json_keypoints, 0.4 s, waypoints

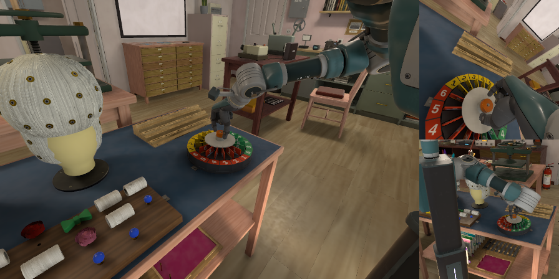R 169 -505 93, 0 0 -100, 42 -91 0, 26, tips 14 18 125, 15 76 125, 7 42 71, -9 40 61, -22 40 56. Base. Camera 272 102 414, -10 -86 -50, -100 9 4
{"arm": {"points": [169.3, -505.7, 213.3, 159.8, -484.2, 93.4, 179.2, -526.1, 93.2], "thumb": [14.3, 17.6, 124.5], "index": [15.4, 75.5, 125.3], "middle": [6.5, 42.1, 71.2], "ring": [-9.4, 40.3, 61.4], "little": [-21.6, 40.0, 55.7]}, "base": [0.0, 0.0, 0.000]}

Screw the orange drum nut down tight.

{"arm": {"points": [169.6, -504.5, 212.7, 152.6, -489.9, 92.6, 187.0, -519.8, 92.8], "thumb": [14.9, 18.2, 124.9], "index": [15.4, 75.5, 125.5], "middle": [5.7, 43.3, 73.5], "ring": [-10.4, 40.3, 63.4], "little": [-21.6, 39.9, 58.5]}, "base": [0.1, -0.2, 0.000]}
